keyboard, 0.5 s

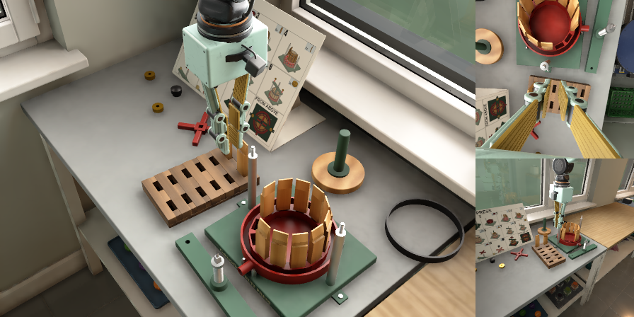R -23 701 758, 1 100 -2, -83 0 -56, 17. Base. Camera 906, -1 71 71, 100 1 0

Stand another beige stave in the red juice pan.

> d22 f45 w68 e2
